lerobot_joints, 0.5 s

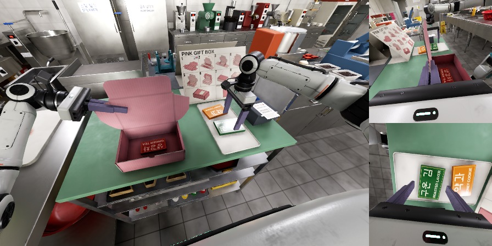R joints 80 57 -77 89 84 -94 -55, 502 -352 65, 0 0 -100, 100 -7 0, 106. L joints 53 26 -21 66 104 -94 -68, 556 101 183, -5 -94 -34, -100 5 0, 3. Torso joints 357. Base. Head -15 46. Camera 148 -22 477, 67 -19 -72, -27 -96 0
{"right_j1.pos": 79.8, "right_j2.pos": 56.5, "right_j3.pos": -77.0, "right_j4.pos": 88.6, "right_j5.pos": 84.0, "right_j6.pos": -94.4, "right_j7.pos": -55.0, "right_grip.pos": 82, "left_j1.pos": 52.5, "left_j2.pos": 25.5, "left_j3.pos": -20.7, "left_j4.pos": 66.4, "left_j5.pos": 104.4, "left_j6.pos": -93.6, "left_j7.pos": -67.7, "left_grip.pos": 2, "t1.pos": 357.1, "forward.pos": 0.0, "left.pos": 0.0, "turn_left.pos": 0.0, "pan.pos": -15.4, "tilt.pos": 45.8}

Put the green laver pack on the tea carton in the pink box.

{"right_j1.pos": 75.7, "right_j2.pos": 56.6, "right_j3.pos": -77.9, "right_j4.pos": 87.3, "right_j5.pos": 81.9, "right_j6.pos": -89.7, "right_j7.pos": -56.3, "right_grip.pos": 82, "left_j1.pos": 52.5, "left_j2.pos": 25.5, "left_j3.pos": -20.6, "left_j4.pos": 66.4, "left_j5.pos": 104.4, "left_j6.pos": -93.6, "left_j7.pos": -67.7, "left_grip.pos": 0, "t1.pos": 357.2, "forward.pos": 0.0, "left.pos": -0.1, "turn_left.pos": 0.0, "pan.pos": -15.4, "tilt.pos": 45.8}
